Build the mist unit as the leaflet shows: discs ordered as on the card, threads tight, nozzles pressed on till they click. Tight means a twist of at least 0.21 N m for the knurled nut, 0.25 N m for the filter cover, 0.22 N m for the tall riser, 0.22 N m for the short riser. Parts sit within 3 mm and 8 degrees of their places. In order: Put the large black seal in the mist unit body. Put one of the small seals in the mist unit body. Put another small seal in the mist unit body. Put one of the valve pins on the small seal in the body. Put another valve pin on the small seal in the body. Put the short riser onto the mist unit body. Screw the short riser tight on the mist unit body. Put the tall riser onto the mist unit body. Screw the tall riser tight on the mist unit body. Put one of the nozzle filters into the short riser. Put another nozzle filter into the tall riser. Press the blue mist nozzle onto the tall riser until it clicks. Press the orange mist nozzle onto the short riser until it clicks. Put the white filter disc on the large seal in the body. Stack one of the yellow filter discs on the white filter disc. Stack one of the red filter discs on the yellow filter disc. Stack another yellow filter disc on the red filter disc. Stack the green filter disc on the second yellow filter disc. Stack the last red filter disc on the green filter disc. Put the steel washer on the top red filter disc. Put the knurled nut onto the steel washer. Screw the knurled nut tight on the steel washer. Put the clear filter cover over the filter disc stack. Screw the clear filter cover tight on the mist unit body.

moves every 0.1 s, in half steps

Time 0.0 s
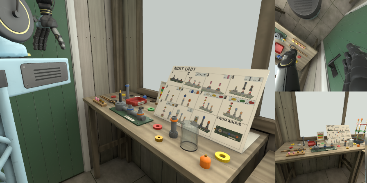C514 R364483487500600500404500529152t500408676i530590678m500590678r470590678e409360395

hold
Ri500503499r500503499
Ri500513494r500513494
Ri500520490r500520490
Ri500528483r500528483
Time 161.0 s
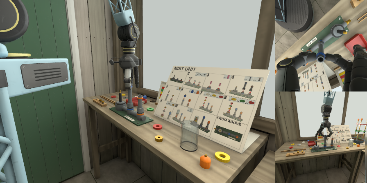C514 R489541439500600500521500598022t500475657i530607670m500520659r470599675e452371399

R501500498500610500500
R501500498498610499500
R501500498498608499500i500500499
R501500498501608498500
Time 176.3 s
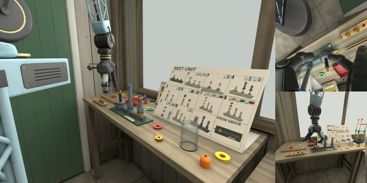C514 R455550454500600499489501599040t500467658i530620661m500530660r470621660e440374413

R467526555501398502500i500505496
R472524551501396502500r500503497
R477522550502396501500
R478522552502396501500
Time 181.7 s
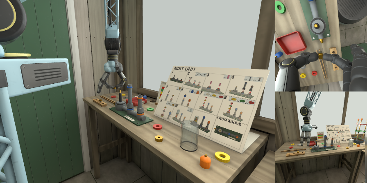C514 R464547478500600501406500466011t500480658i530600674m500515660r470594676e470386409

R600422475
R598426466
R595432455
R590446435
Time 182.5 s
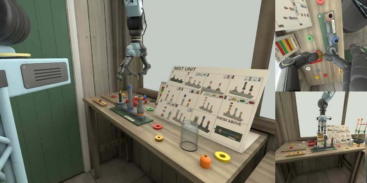C514 R499527449500600501406500466011t500480658i530598675m500515660r470594676e476374374

R512528391
R508528405
R507524417
R505522433
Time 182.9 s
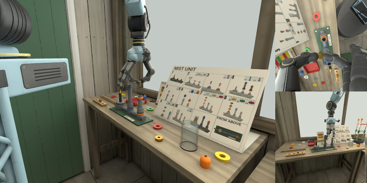C514 R501533428500600501406500466011t500480658i530598675m500515660r470594676e475371365

R504518447
R501516471
R501516488
R501512498
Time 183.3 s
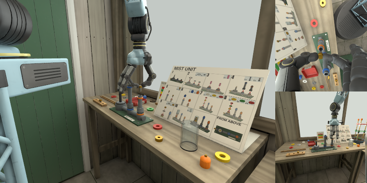C514 R502537421500600500406500466011t500480658i530598675m500515660r470594676e476372362

hold
hold
hold
hold
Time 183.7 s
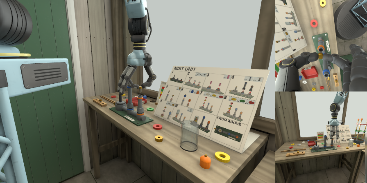C514 R502538421500600500406500466011t500480658i530598675m500515660r470594676e476372363

R501502498500498500500
R499506498
R499508496502498499500
R499510496
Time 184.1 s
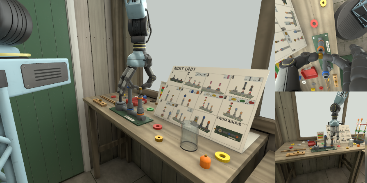C514 R502539420501600501406501465011t500480658i530598675m500515660r470594676e477372363

R499510498
R500512500
R500512500
R500510500
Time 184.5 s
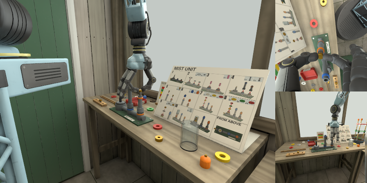C514 R502541420501600501406501465011t500480658i530598675m500515660r470594676e478373364

R500510500
R500510500t500503499i500499500m500491495
R500510500
R500510500
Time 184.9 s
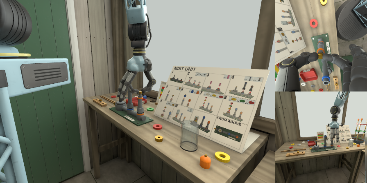C514 R502544420501600501407501465011t500480658i530597675m500514660r470594676e479375366

R500512500i500497501
R500510500
R500506500
hold
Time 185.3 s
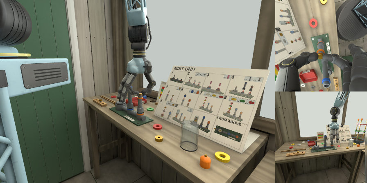C514 R502546420501600501406501465011t500480658i530595676m500514660r470594676e481376367

hold
R500500500
hold
R500502500
R500504500
R500504500
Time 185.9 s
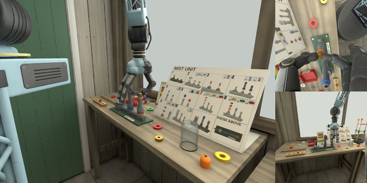C514 R502546420501600501406501465011t500480658i530595676m500514660r470594676e481376368

R500500500
hold
hold
hold
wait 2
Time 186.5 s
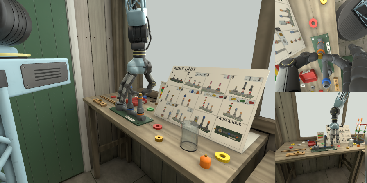C514 R502546420501600501406501465011t500479658i530595676m500514660r470594676e481376368

R500500500500502500500t500502499m500495497
Rt500501500m500499500
R500500500502502501500t500499500m500501500
hold
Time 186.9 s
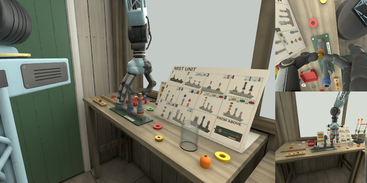C514 R502546420501600502406501466013t500479658i530595676m500515660r470594676e481376367

Rt500498500m500501500
Rm500501500
Rt500495500m500505500
R501498498t500491501i500514493m500511500r500514493
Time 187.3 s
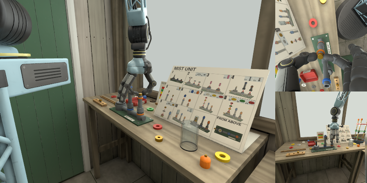C514 R502546420501600502406501466019t500476658i530595676m500518660r470595676e481376367

R500492500i500520489m500512500r500520489
R500484500t500495500i500520488m500508500r500520488
R500476500t500499499i500515489m500503500r500516489
R495470503i500511491r500512491
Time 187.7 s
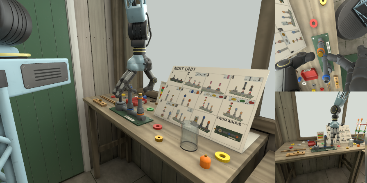C514 R502542420501600502406501466034t500470658i530618663m500528660r470618662e479374365

R480460520i500508493r500508493
R462452542i500505496r500504496
R445444560r500502498
R434440571498498499500i500501499
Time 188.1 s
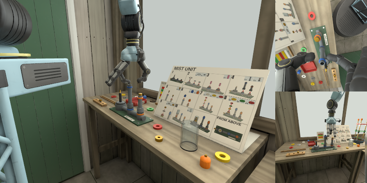C514 R493531430501600502406502466034t500470657i530625657m500528660r470624657e470369365

R426452578
R420472584
R420496584499498502500e497510549
R422516583
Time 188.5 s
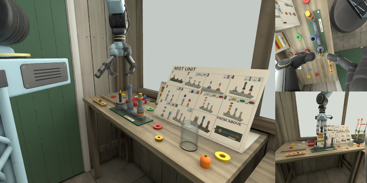C514 R476526448501600501406501465034t500470657i530624657m500528660r470625657e464367374

R428534576
R429544572499498502500
R434550570
R437556568502498501500
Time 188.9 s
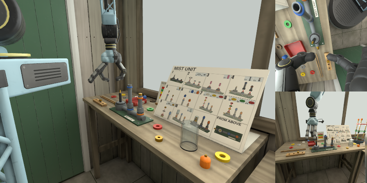C514 R461536464500600500407500464034t500470657i530624657m500528660r470625657e465374392

R435560568502498501500
R430564568500498500500
R434566570500498500500
R437566566
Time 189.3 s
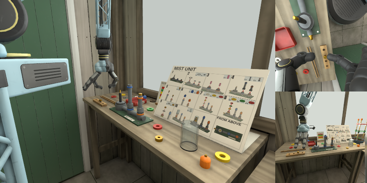C514 R446550479500600499407500463034t500470657i530624657m500528660r470624657e463385413

R443558559502498501500
R449550551
R460542541
R469536533
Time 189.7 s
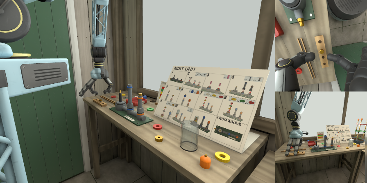C514 R436561489500600500407500462034t500470657i530624657m500528660r470624657e459395429

R480530522
R492524508
R498514501
R501506498
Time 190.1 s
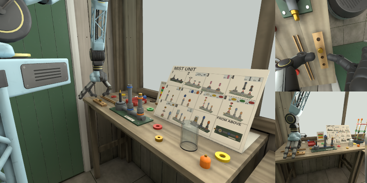C514 R434566491500600500407500462034t500470657i530624657m500528660r470624657e457399434

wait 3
R500500500
hold
hold
R502510499500498500500t500502501m500497500
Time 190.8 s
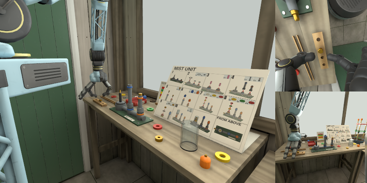C514 R434566491500600501408500462034t500470657i530624657m500528660r470624657e456399434

R503520497t500502500i500499501m500496499r500499501
R503526497t500501500i500501500m500499500r500501500
R502526499t500502499i500500501m500497499r500500501
R500520500t500504498i500494505m500493497r500495504
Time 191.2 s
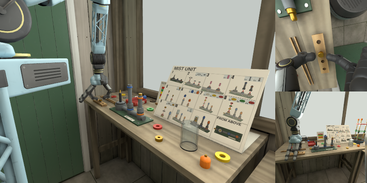C514 R435571491500600500408500461029t500472657i530625657m500524659r470624658e457402436

R500514500t500499500i500499500m500499500r500499500
R500508500t500500501i500502498m500502501r500502498
Ri500508493
hold
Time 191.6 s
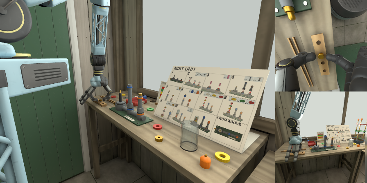C514 R435573491500600500408500461028t500473658i530623659m500524660r470625657e456404438

Ri500504496
Rt500503500i500501499m500499500
Rt500506500m500495500
hold
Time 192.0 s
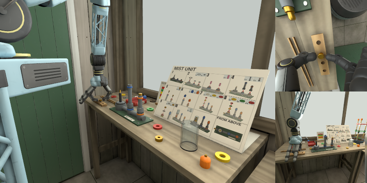C514 R435573491500600500408500461023t500476658i530625656m500522660r470625657e456404438

Rm500495500
Rt500503500m500495500
Rt500503500m500495500
Rm500495500
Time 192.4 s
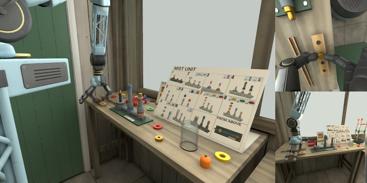C514 R435573491500600500408500461014t500479658i530625657m500517660r470625657e456404438

Rt500499499m500500501
Rt500501499i500498502m500498499r500498502
Rt500502498i500495505m500495497r500494505
Rt500504498i500493506m500493496r500493506
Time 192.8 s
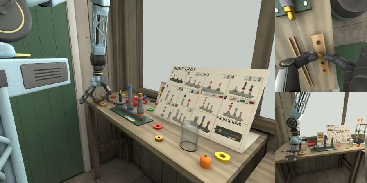C514 R435573491500600500408500461013t500479658i530622659m500515659r470621659e456404438

Ri500492507r500492506
Rt500505498i500492506m500493497r500492506
Ri500492506r500492506
Ri500492506r500492505
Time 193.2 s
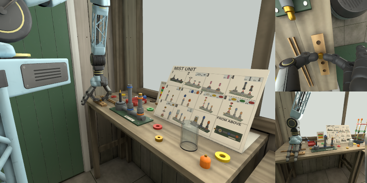C514 R435573491500600500408500461012t500480658i530613667m500515660r470612667e456404438

R500496500i500492505r500492505
R500484500r500492505
R502470499i500497502r500492505
R521460489i500495503r500492505
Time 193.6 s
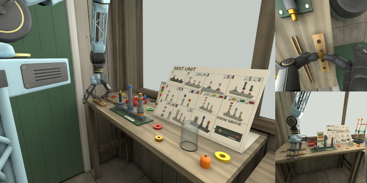C514 R436568490500600501408500461012t500480658i530606671m500515660r470603672e457401436

R543454478r500492504
R571446465i500498501
R591442454i500499500r500496502
R600440450498502499500i500499500
